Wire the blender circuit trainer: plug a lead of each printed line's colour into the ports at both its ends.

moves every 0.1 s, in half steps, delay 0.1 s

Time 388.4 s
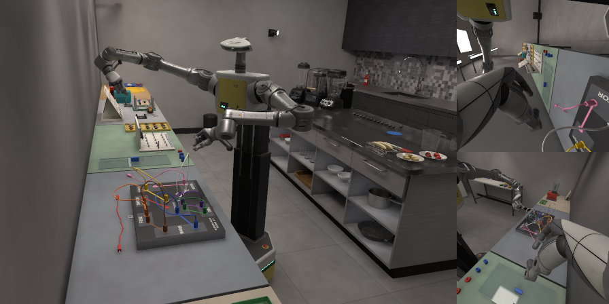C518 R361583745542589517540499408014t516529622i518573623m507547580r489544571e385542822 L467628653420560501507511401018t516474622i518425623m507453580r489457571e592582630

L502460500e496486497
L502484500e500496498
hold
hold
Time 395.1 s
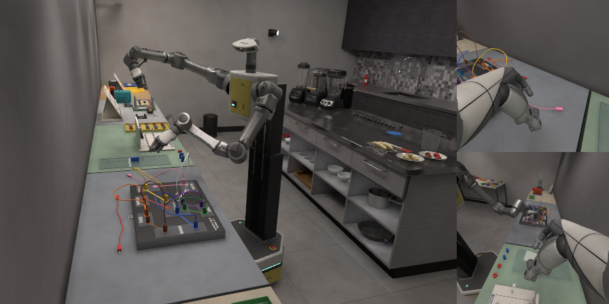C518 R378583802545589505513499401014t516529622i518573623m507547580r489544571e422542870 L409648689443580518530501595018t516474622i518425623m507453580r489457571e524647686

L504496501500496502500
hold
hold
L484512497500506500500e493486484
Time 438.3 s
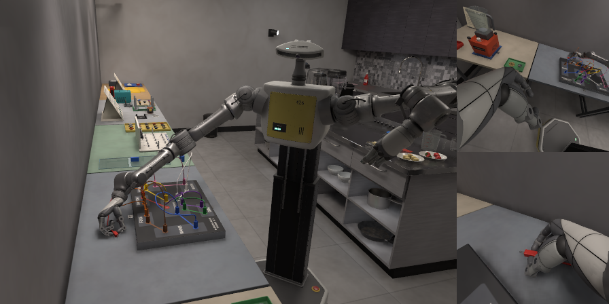C518 R401688544538579452422500438004t517536622i519565624m507547580r489544571e454624651 L621589516472573563568469566014t516471622i518427623m506453580r489456571e712540565

R502504502t500504500i500495500
Rt500505499i501495498m500500499r500500499
Rt502518493i504483490m500500497r500500497
Rt503529486i506473481m500500496
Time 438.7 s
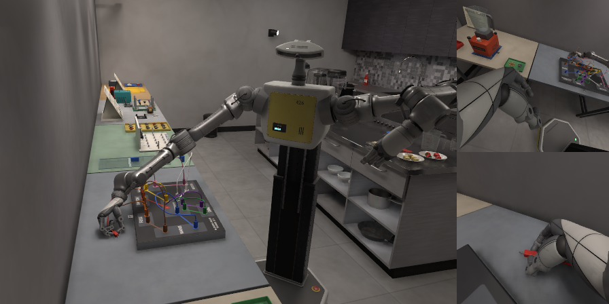C518 R401688544538579452422500438000t518538621i519562623m507547579r489544570e454624651 L621589515472573563568469566014t516471622i518427623m506453580r489456571e712540565

Rt504532484i507471479r500500497
R501500504t504532483i507471479m500500497r500500497
R503480507t504532483m500500497r500500497
R508456510502496500500t504532483m500500497r500500497
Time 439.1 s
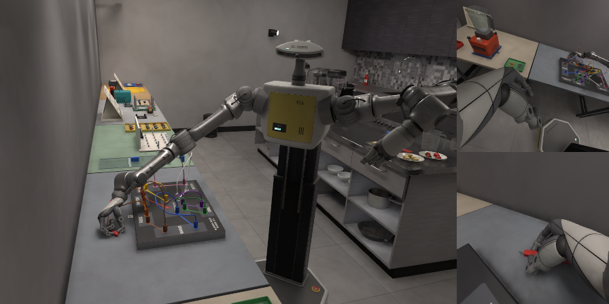C518 R401688544538579452422500438000t518539621i519562623m507547576r489544567e454624651 L621589515472573563568469566014t516471622i518427623m506453580r489456571e712540565

R512428514507484507500t504532483m500500497r500501497e470464533
R518412515514468515500t504532483m500500497r500501497
R520408516518454522500t504532483m500500497r500501497
R522414514520446526500t504531483m500500497r500501497
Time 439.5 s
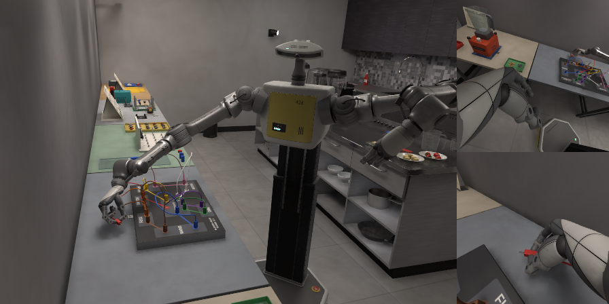C518 R403673547538585464432499426000t518539622i519562623m507547572r489545563e449618658 L621589516472573563568469566014t516471622i518427623m506453580r489456571e713540565

R522422512517442528500t504531483m500501497
R524428514517440531500t504531483r500501499
R525436519512440533500t504531483r500501499
R528442523508442534500t504531483m500501499
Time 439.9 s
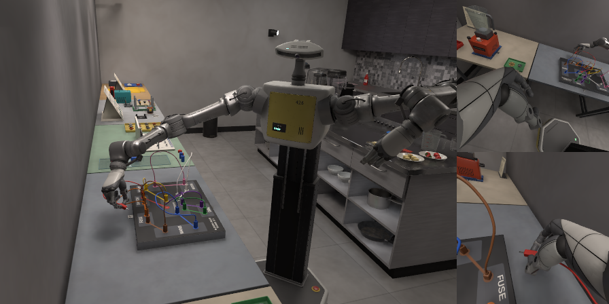C518 R408659551527596489468498405000t518539622i519562623m507548568r489546561e443605658 L621589515472573563568469566014t516471622i518427623m506453580r489456571e713540565

R533458528504442535500t504531483
R539472533502442535500t504531483
R540486536498442534500t504531483
R540496538494444533500t504531483
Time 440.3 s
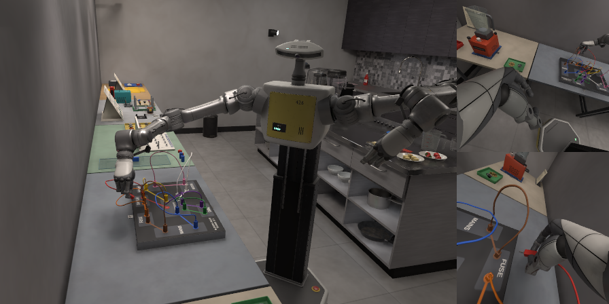C518 R415651558500600498515498401000t518539622i519562623m507548568r489546560e439598666 L621589515472573563568469566014t516471622i518427623m506453580r489456571e713540565

R540502540490444533500t504531483
R540504540488442530500t504531483
R539504542484442530500t504531483
R539504544481444529500t504531483e500488555
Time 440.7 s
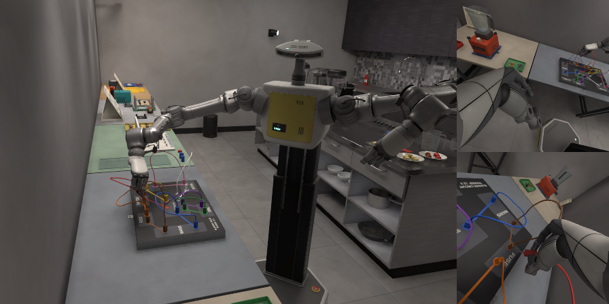C518 R421652564481597487549498413000t518539622i519562623m507548568r489546560e439597674 L621589515472573563568469566014t516471622i518427623m506453580r489456571e713540565

R539504546477444526500t504531483e503490560
R537504545474444522500t504531483
R535506543472444519500t504531483
R535506543472446517500t504531483
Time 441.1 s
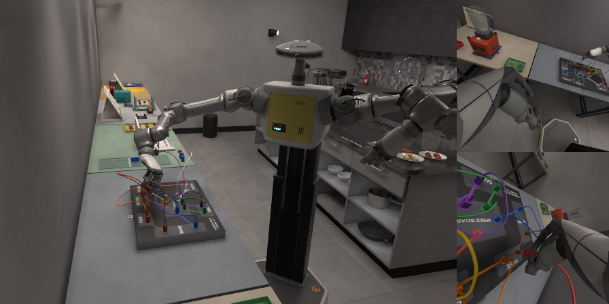C518 R429653572474588461580497440000t518539622i519562623m507548568r489546560e440596688 L621589515472573563568469566014t516471622i518427623m506453580r489456571e712540565

R533506545471448513500t504532483
R535508545470448509500t504532483
R536510547468448506500t504531483
R538518550467448504500t504531482
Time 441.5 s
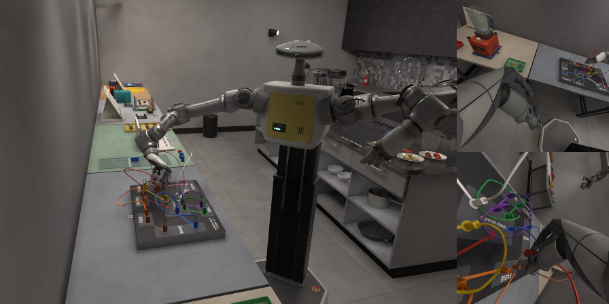C518 R436654580485575435597497474000t518539622i519562623m507549568r489546560e443599698 L621589515472573563568469566014t516471622i518427623m506453580r489456571e712540565

R533540545471454501500t504531482
R526558535476462500500t504531482
R517558519486478499500t504531483
R509546508t504531483
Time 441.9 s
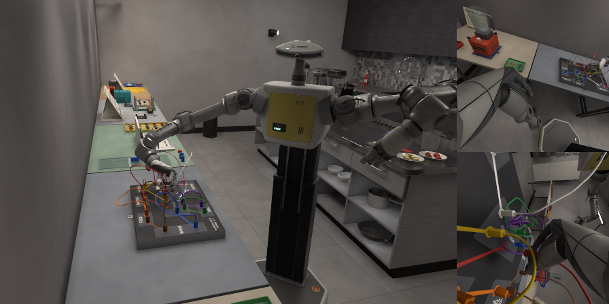C518 R444662588506560421600496505000t518539622i519562623m507548568r489546560e449611702 L621589515472573563568469566014t516471622i518427623m506453580r489456571e712540565

R504530503t504530484i507471480
R504518503t503526488i505475484m500501499r500501499
R501508504t502520491i504479488m500501498r500501498
Rt501515494i503484492
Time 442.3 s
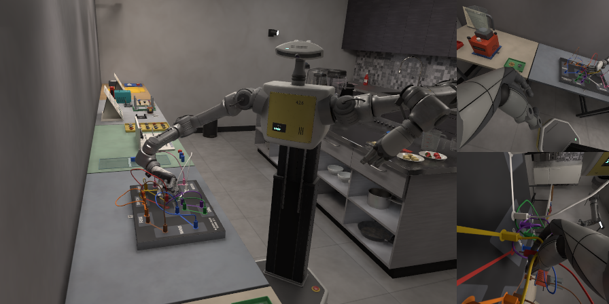C518 R444669588507560420600496506000t518539622i519562623m507549567r489547560e452616700 L621589515472573563568469566014t516471622i518427623m506453580r489456571e712540565

Rt501515494r500501500
R502498500t502516494m500500501r500500501
Rt501516494
Rt501516494
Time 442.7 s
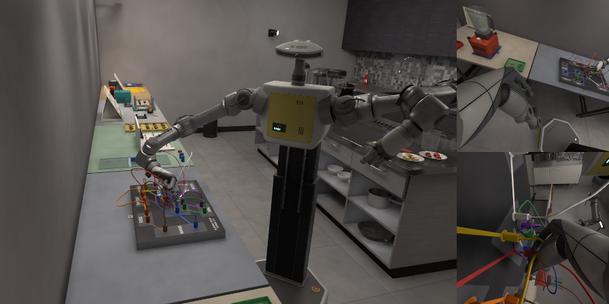C518 R444669589507560421600496506001t518539622i519562623m507549566r489547559e452616700 L621589515472573563568469566014t516471622i518427623m506453580r489456571e712540565

Rt501516494m500499501
Rt501516494
R502500502t501516494
R507504505497500506500t501516494e497494504
R511508506497500508500t501516494e501496508
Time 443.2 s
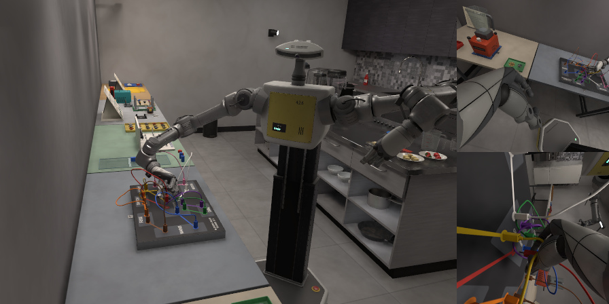C518 R444669589507560420600497506000t518539622i519562623m507548567r489547559e452616700 L621589515472573563568469566014t516471622i518427623m506453580r489456571e712540565

R509510506499500506500t501516494
R506510503t501516494
R504510503t501516494
R502508502t501516494
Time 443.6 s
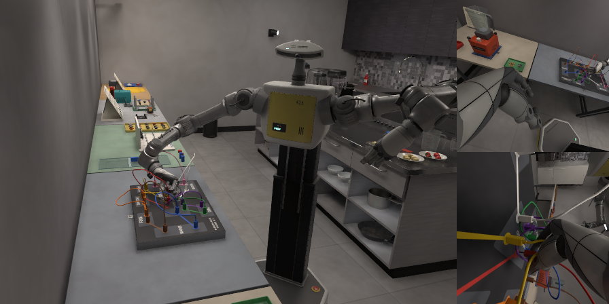C518 R446671589505560420600500506000t518539622i519562623m507548567r489547559e452616702 L621589515472573563568469566014t516471622i518427623m506453580r489456571e712540565

R498504502t501516494
R494500501t501516494
R494500501t501516494
R494500499t501516494
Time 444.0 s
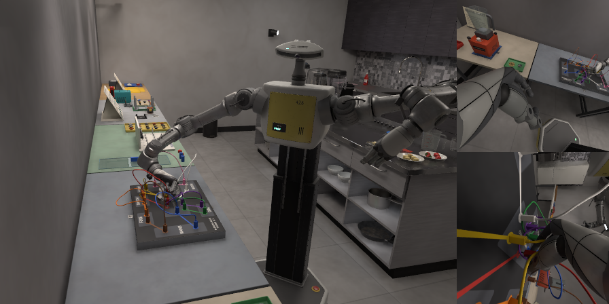C518 R445672589505560420600500507000t518539622i519562623m507548567r489547559e452617701 L621589515472573563568469566014t516471622i518427623m506453580r489456571e712540565

Rt502518493i504482491
R500502500t501517493i503483491
R502504502t501516493
R500506502t502518492i504482490
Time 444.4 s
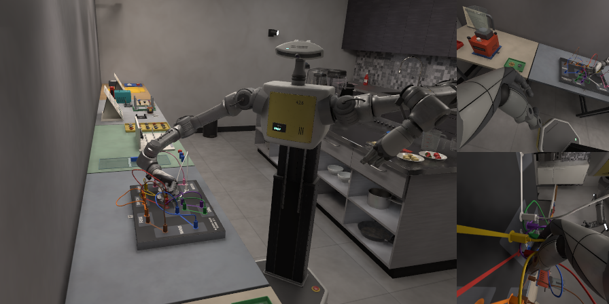C518 R444672589505560420600500507000t518539622i520562624m507548567r489547559e452617700 L621589515472573563568469566014t516471622i518427623m506453580r489456571e712540565

R498506502t502521491i501479488
R498504502t503524489i502476485
R500504502t503528486i506474482
Rt504531484i507471480
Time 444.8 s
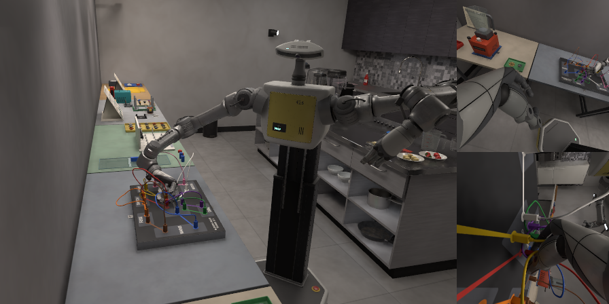C518 R444673589505560420600500507000t518539622i519562624m507548567r489547559e452617700 L621589515472573563568469566014t516471622i518427623m506453580r489456571e712540565

Rt504534481i507469476
Rt504534481
Rt504533481
Rt504533481
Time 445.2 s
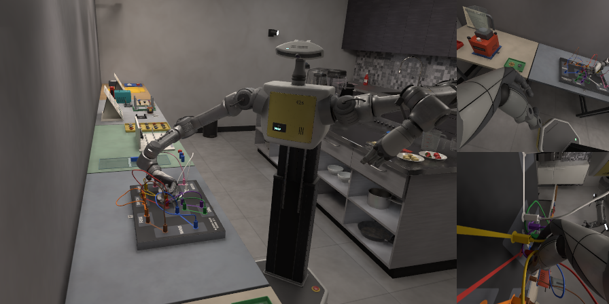C518 R444674589505560420600500507000t518539622i519562624m507548567r489547559e452618700 L621589515472573563568469566014t516471622i518427623m506453580r489456571e712540565

Rt504533481
R502508500t504533481
R502516498t504533481
R500520498t504533481
